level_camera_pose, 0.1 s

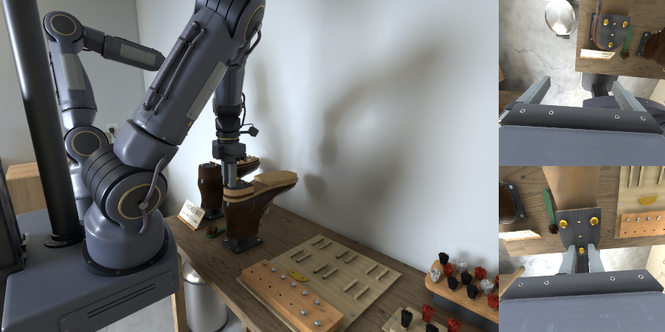R -61 254 740, 0 100 0, 62 0 -78, 21. L -270 133 978, 0 100 0, 63 0 -78, 110. Base. Camera 473, 0 27 96, 100 0 0
R485563435500600500562500422021 L432533494500600500563500422110 B500500500

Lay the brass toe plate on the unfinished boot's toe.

R485561435500600500562500422021
